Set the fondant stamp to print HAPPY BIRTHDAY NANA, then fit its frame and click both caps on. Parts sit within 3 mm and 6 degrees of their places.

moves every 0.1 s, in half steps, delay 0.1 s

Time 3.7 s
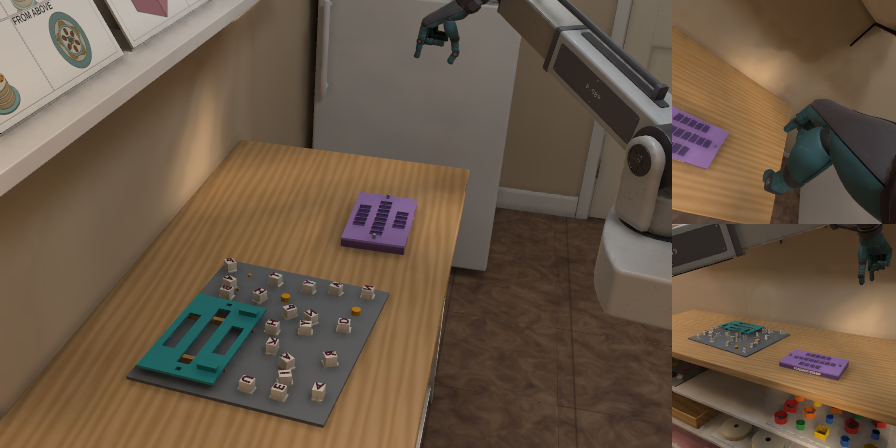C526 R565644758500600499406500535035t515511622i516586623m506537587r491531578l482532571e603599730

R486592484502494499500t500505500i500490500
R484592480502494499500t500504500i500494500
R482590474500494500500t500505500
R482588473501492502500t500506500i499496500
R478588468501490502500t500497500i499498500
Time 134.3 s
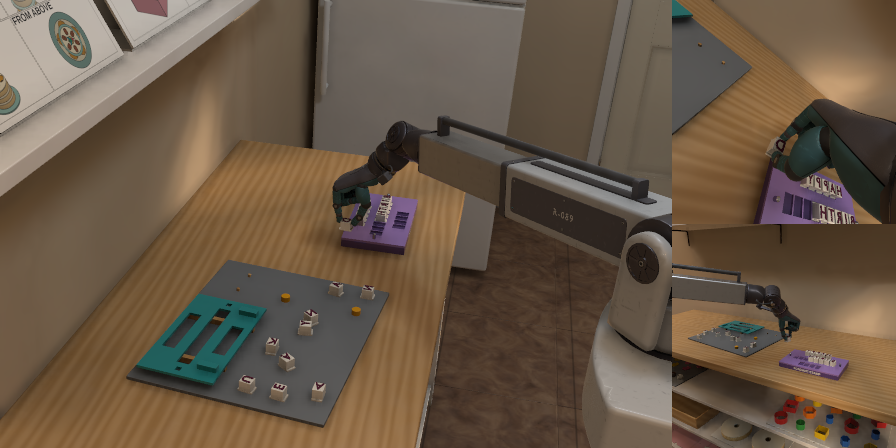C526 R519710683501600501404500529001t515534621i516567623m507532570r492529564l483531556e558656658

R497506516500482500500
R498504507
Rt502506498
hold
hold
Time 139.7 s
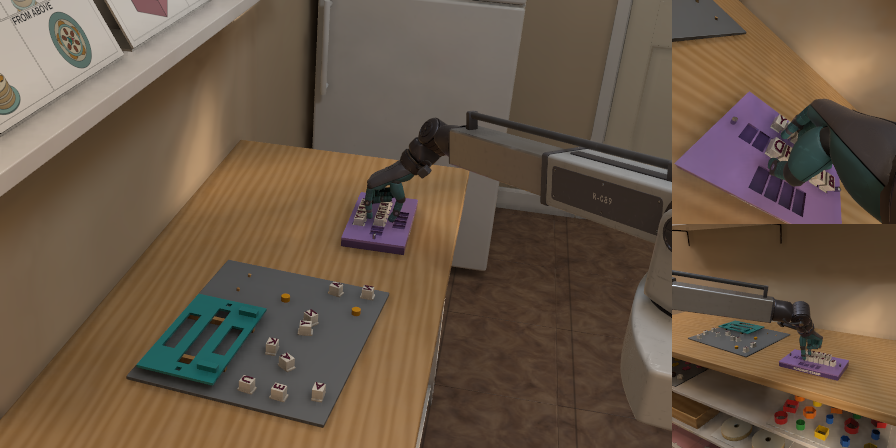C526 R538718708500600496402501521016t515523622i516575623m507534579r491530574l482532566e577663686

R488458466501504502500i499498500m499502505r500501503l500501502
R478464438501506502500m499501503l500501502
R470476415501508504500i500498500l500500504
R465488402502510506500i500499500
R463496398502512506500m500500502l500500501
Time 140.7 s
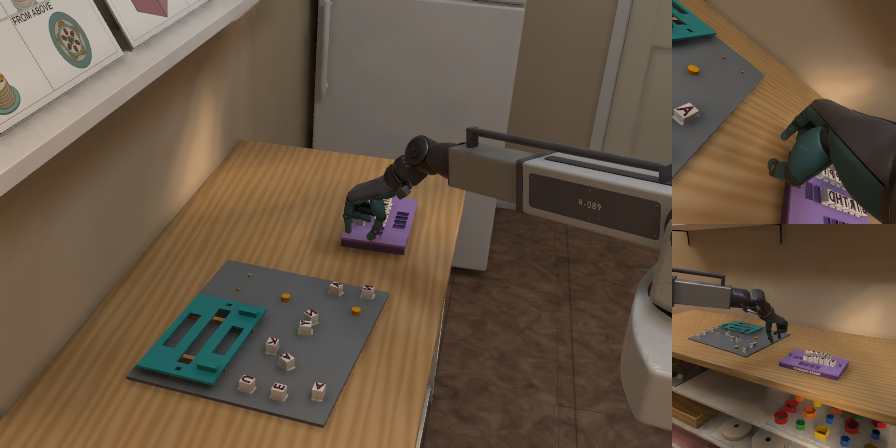C526 R523711663493600501407493537016t515523622i515572623m506536587r492531578l482532570e569658637

R464504400504510505500
R466510406503510503500
R470516417501508504500
R475520437501506504500
R481524454501504502500
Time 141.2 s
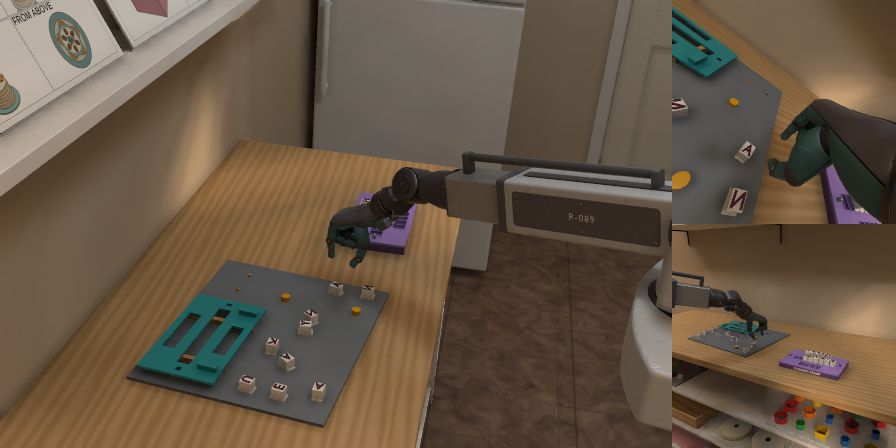C526 R515713640489599505411488544016t515523622i515572623m506536587r492531578l482532570e565661613

R487526471500504500500
R495524485500502500500
R498516494
hold
R498502501
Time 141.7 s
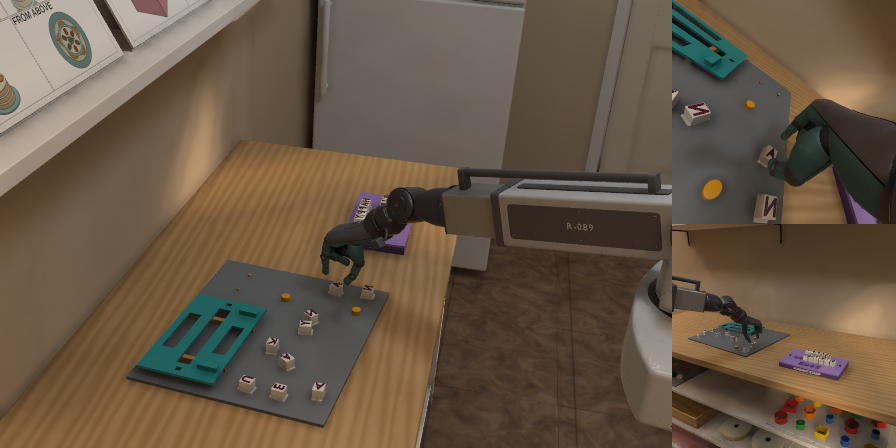C526 R513718636489599506412488546016t515523622i515572623m506536587r492531578l482532570e563665609

hold
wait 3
R499502504
hold
hold
R500500500t500501500i500502500
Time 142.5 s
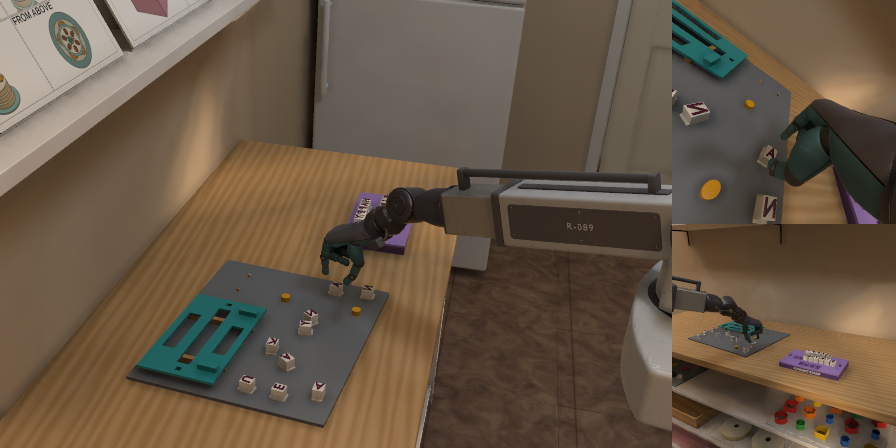C526 R513719636489599505412488546016t515523622i515572623m506536587r492531578l482532570e563665609

R501508497t500505500i500498500
R502516495t500506500i500497500
R501520497t500505500
R500520500t500505500i500497500
R500518500t500505500i500497500
R500514500t499505500i500496500
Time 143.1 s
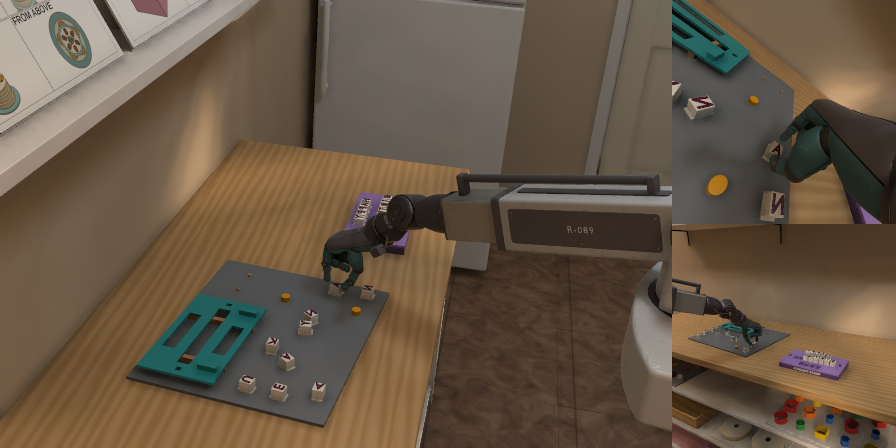C526 R514723635489599505412488546007t516530622i515569623m506536587r492531578l482532570e564669609

Rt499505500i500496500
Rt500501499i500499500
Rt501505497i501494499m500500498r500500498l501500499
Rt501509496i501491498m500498496r500499496l501499496
Rm500498496l502499496
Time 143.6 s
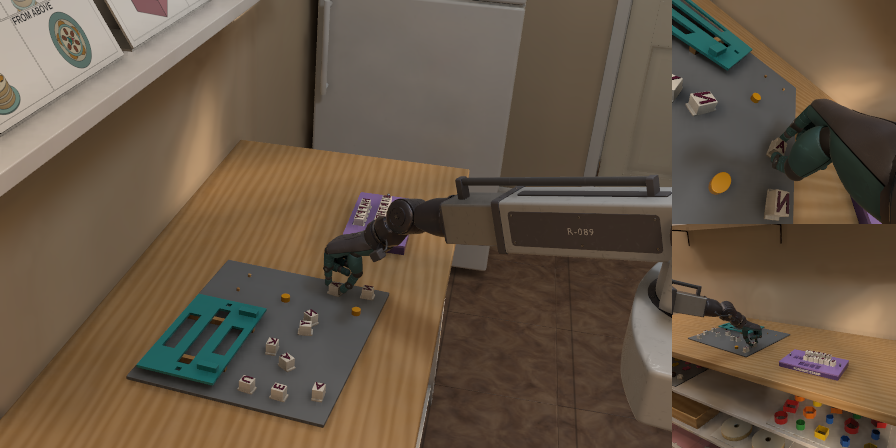C526 R514724635489599505412488546003t515533622i515566623m506536585r492531577l482532569e564669609

Ri501492499m500498496r500499496l502499496
R498498501m501498496r500499496l502500496
R498486501m501498496r500499496l501499496
R501470504m500499496r500499496l501499496
R507458519500498500500m500499496r500499496l500499496
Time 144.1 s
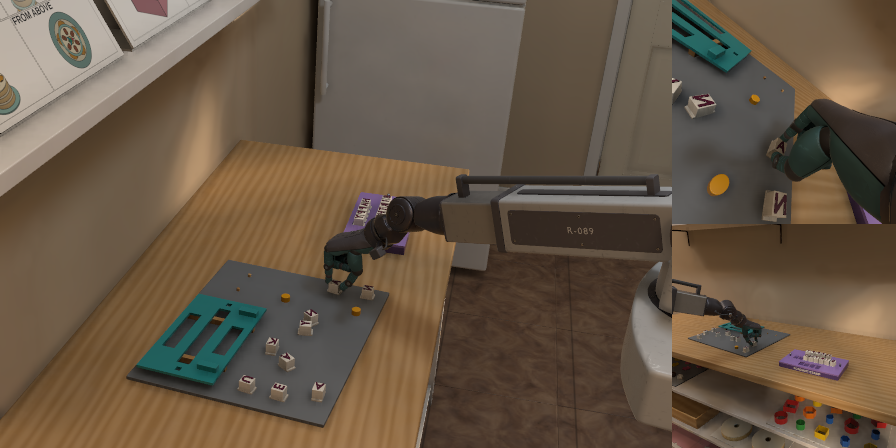C526 R514721636489599505412488546001t515533622i515566623m507533579r492529571l484530562e564667609

R514452538500494500500m500499496r500499496
R521458565500492500500m500499496r500499496l500501498
R529470587500490500500m500499496r500500496
R536482600500488500500
R538490605500486500500m500500497r500500497l500501499
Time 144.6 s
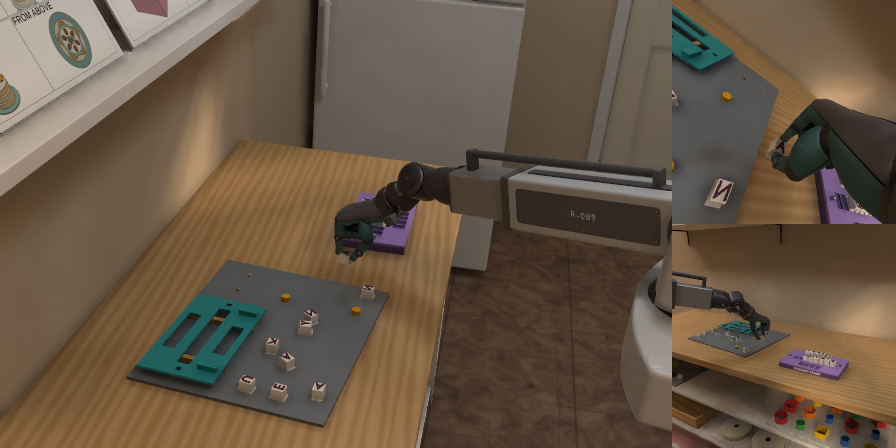C526 R520711653489599505409488539000t515533622i515566623m507531573r492528566l483531558e569659626

R539496607500486500500
R539500609500488500500
R537500608500488500500m500501498r500501498
R537500608502488499500
R534502600502488499500
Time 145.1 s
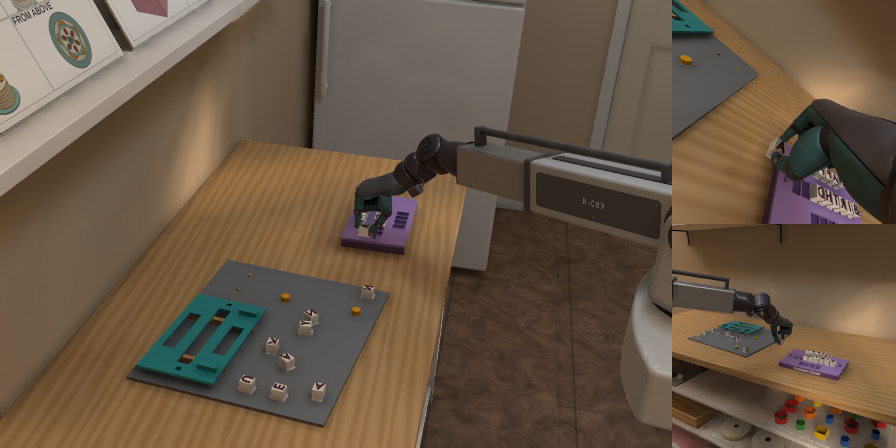C526 R530711682488599503405488527001t515533622i515566623m507532570r492529564l483531556e577659656

R532504590500488500500
R527506575500490500500
R522508560501494497500
R514514540501496497500
R507516525
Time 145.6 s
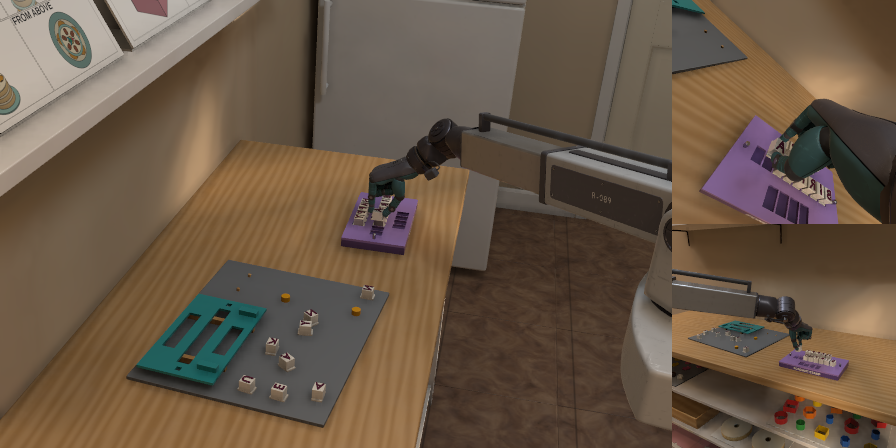C526 R537713700488599502403488519001t515533622i515566623m507533570r492529564l483531556e582661676

hold
R501502502500500500500
hold
hold
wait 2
R497500499
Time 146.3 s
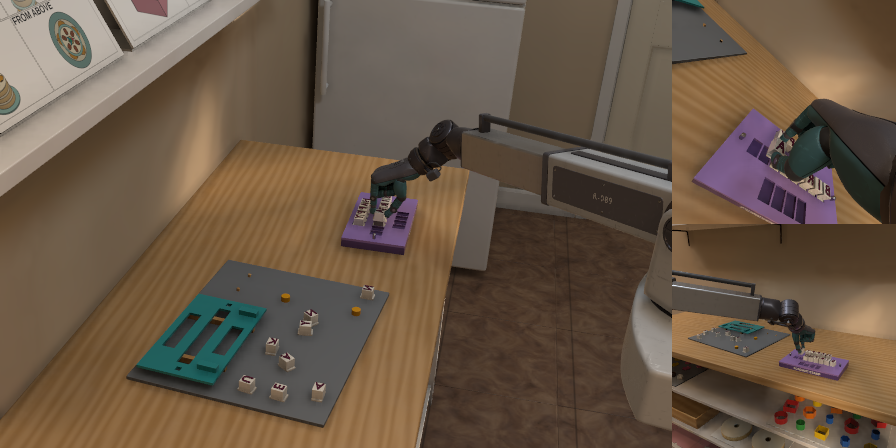C526 R538714702488599502403488519001t515533622i515566623m507533570r492529564l483531556e582663677

Rt502509498
R497500499
hold
hold
R496504501499498496500
R496510501500498494500
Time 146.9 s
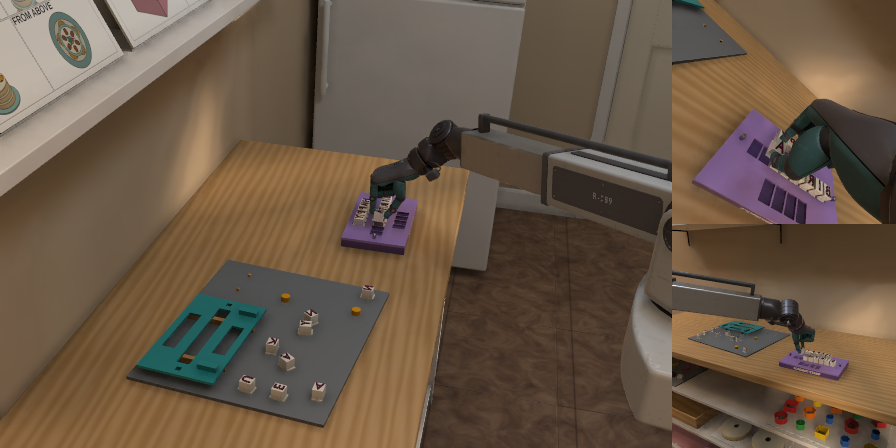C526 R537714702489599502402488519001t516533622i515565623m507533570r492529564l483531556e582663677

R496516499501498496500
R497520499
R498518501
R500516500
R500514500
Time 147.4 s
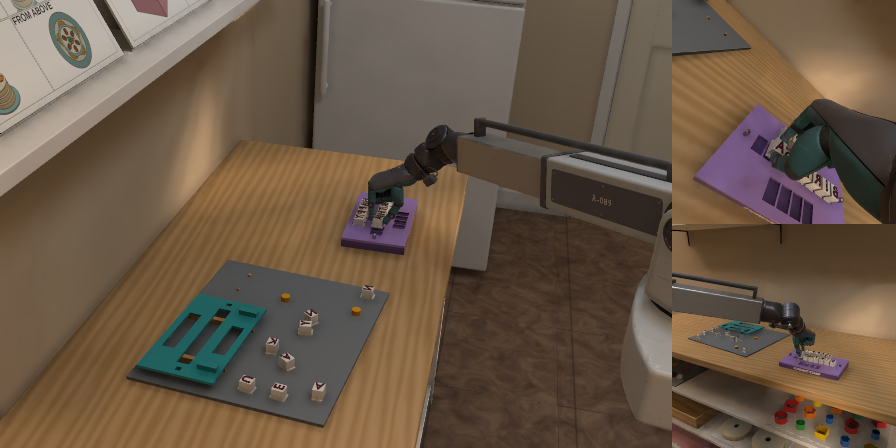C526 R537718702491600502402491518001t516533622i515565623m507533570r492529564l483531556e580665678

R500512500
R498508501
R497506499
hold
hold
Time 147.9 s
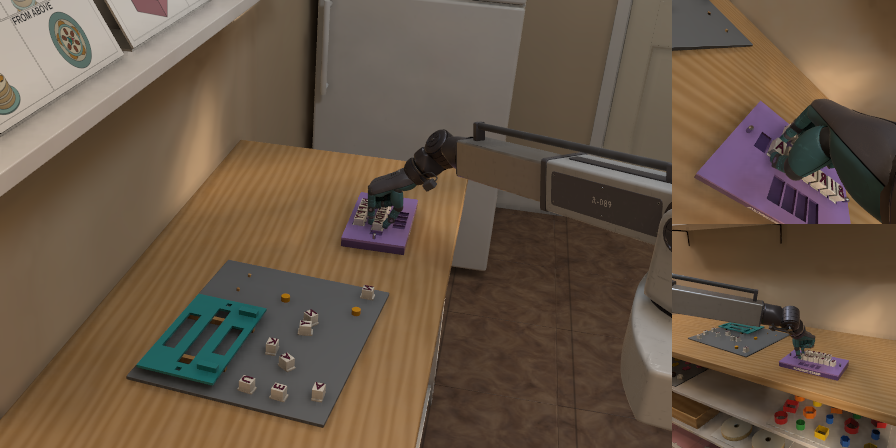C526 R537721702491600502402491518001t516533622i515565623m507533570r492529564l483531556e580668678

R500500500
hold
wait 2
Rt500505498i500497499
R498498501t501500500i500499500r500500499
Rt500499500i500501500r500500499
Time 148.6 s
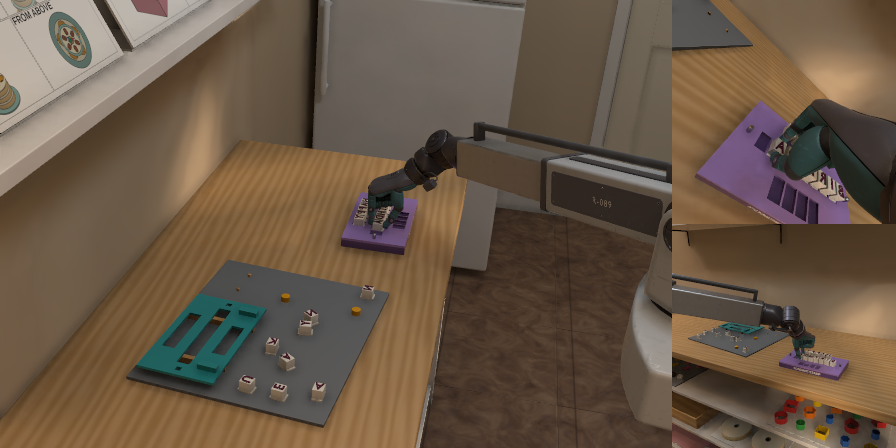C526 R537721702491600502402491518001t516533622i515566623m507533570r492529564l483531556e581668678

Rt500499500r499500500
Rt500499500r499500500
Rt500499500i500501500r500501500
Rt500495500i500504500m500500501r500500501
Rt500492500i500506500m500500503r500501506l500500506
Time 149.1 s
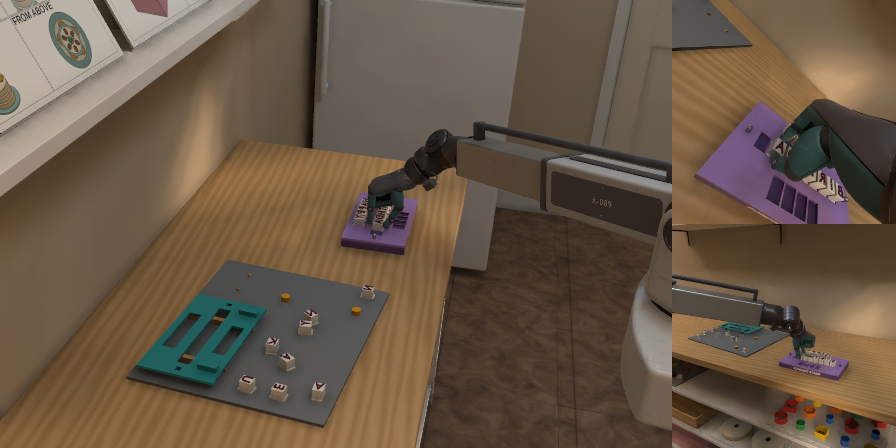C526 R537721702491600502402491518005t516531622i515568623m507533570r492529565l483531557e581667678

R499498498t499493500i500504500m500502510r499501507l500500509
R499486498i500501500m500501507r500501505l500501510
R497474499m499503510r500501503l500501505
R492462484m499502507r500501503l499501504
R485456463500498500500m499502507r499501503
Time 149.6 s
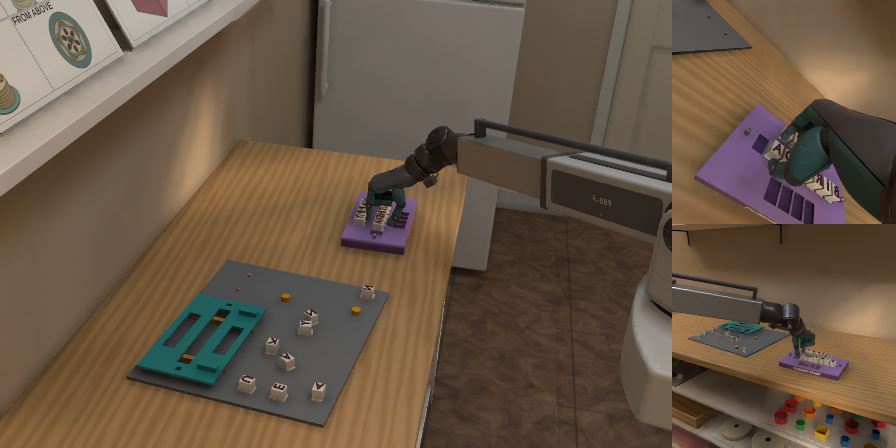C526 R537717701491600502402491518015t515523622i515572623m506535581r492531573l482532566e580663677

R475462437500496500500m500501503
R467478414498496501500m500501502r500500502l501501502
R463490403498496501500
R460496400500494500500r500500502
R460498400500494500500l500500501
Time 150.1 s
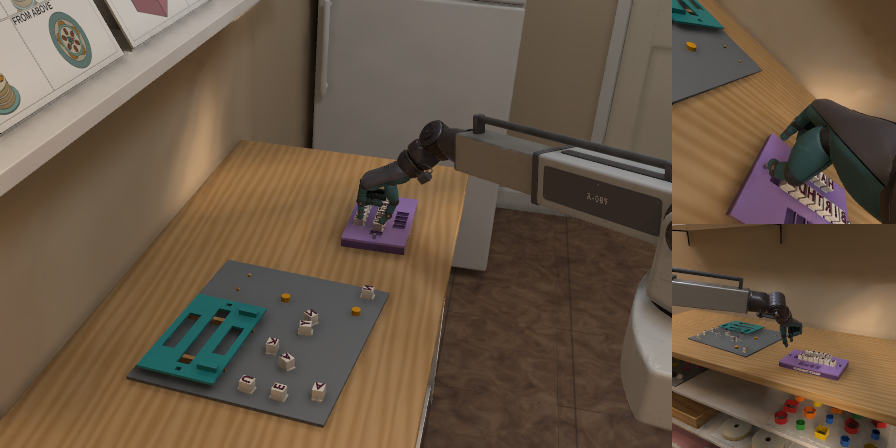C526 R530710681491600502402491515016t515523622i515572623m506536586r492531577l482533569e574658657

R461500397499496503500
R461500397499496503500l500500501
R459500398498494501500
R459500398500494500500
R459500398501494502500l500500501
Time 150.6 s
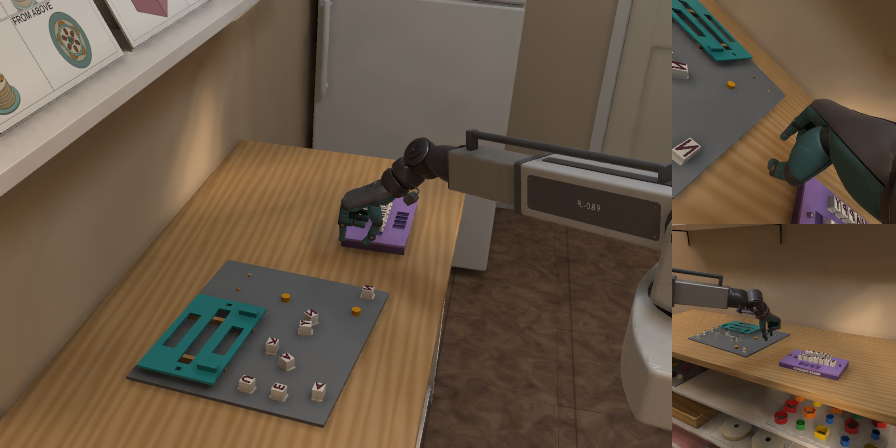C526 R519710654490599501401490510016t515523622i515572623m506536586r491531578l482533570e567658633

R461500397
R462500399498496501500
R462500399498494501500
R460502400499494503500
R460504400499494503500
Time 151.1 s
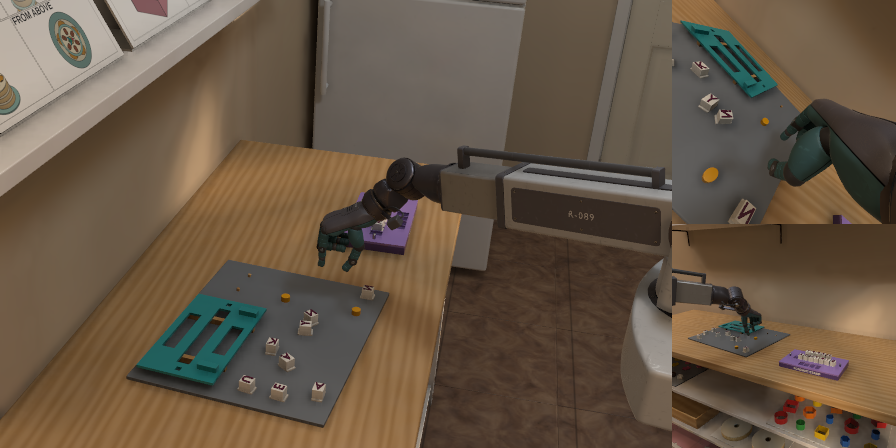C526 R509710627489599501401489505016t515523622i515572623m506536586r491532579l482532570e560658611

R464508405
R467514414498496501500
R472520427498496501500
R478524446
R485528463498498501500
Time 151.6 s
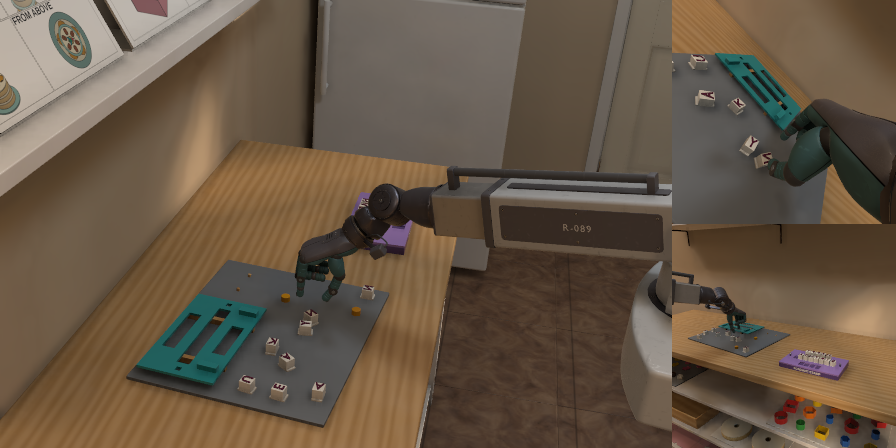C526 R501713605488599501401488502016t515523622i515572623m506536586r491532579l482532570e555660596

R491526480
R495522491
R499514498
hold
hold
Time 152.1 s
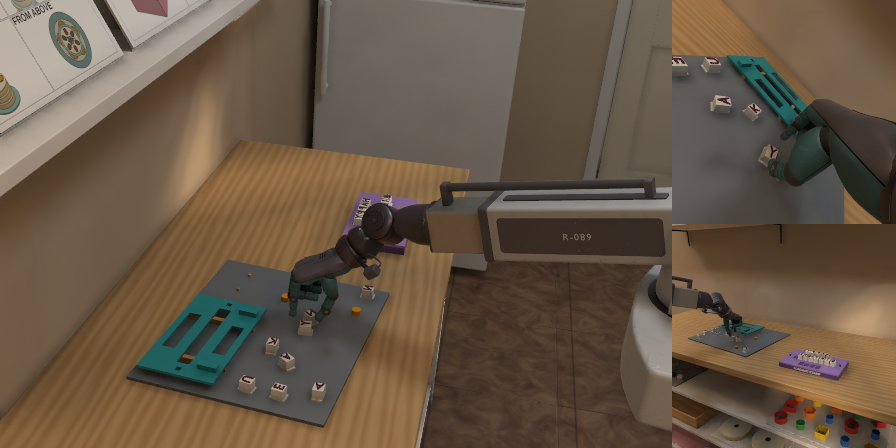C526 R499719599488599500401488501016t515523622i515572623m506536586r491532579l482532570e554665592

hold
R498500501
Rt500503500i500496500
R498508501t500506499i500493499
R500514500t500506499i500493499
R500520500t500505500
R500520500t500504500i500499500
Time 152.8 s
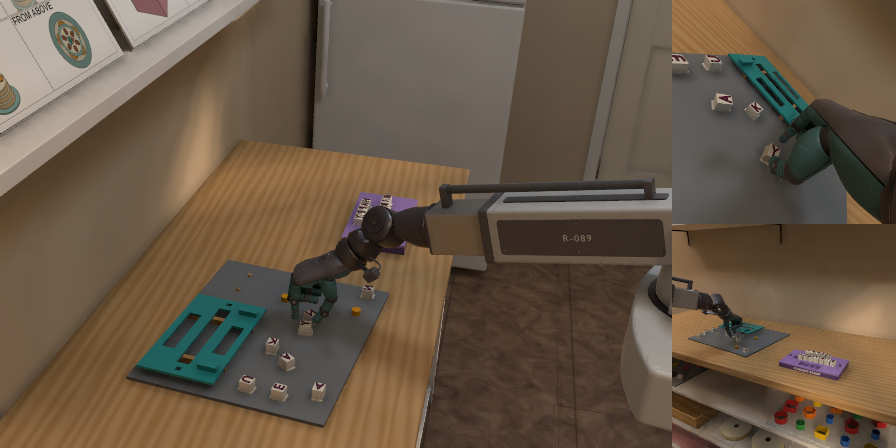C526 R499720599488599500401488501007t515528622i515565622m506536586r491532579l482532570e553667591

R501518502t500504500i500501500
R501514502t500504500
Rt500501499i500501500r500500499
R498504501t500505498i501495499m500499498r500499497l501500498
Rt500507498i501492499m500498496r500499496l502499496
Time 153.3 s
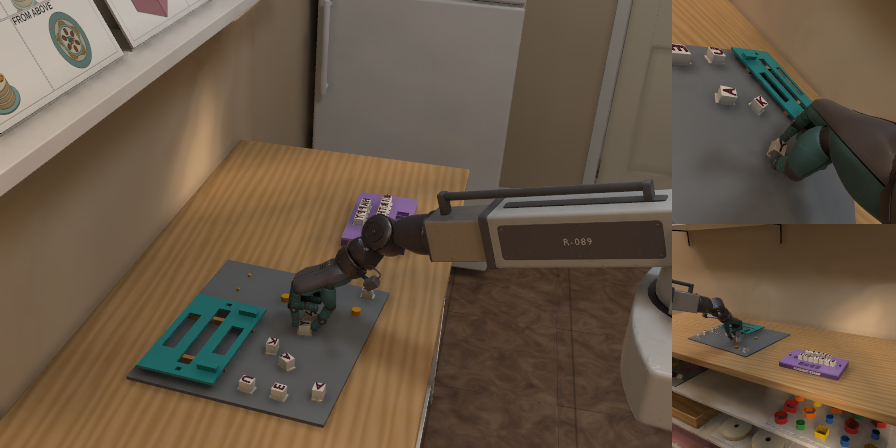C526 R499724599488599500401488501005t515532622i515567622m506537586r491532578l482532570e553669591

Rt500507498m500498496r500499496
Rm500498496r500499496l502499496
Rt501507498i501492499m501498496r500499496l501499496
Rm501499496r500499496l501499496
Rt501508498m500499496r500499496l501499496
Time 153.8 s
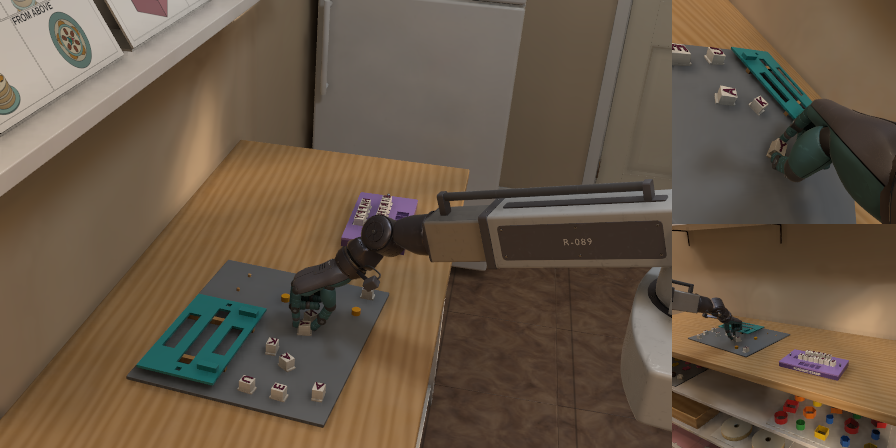C526 R499724599488599500401488501002t515532622i516565623m507533580r492530573l483531564e553669591

R499494503m500499496r500499496l501500496
R499480503m500499496r500499496
R503464508t501509497m500499496r500499496l500500498
R507454521m500499496r500500496l500500498
R516452543500502500500
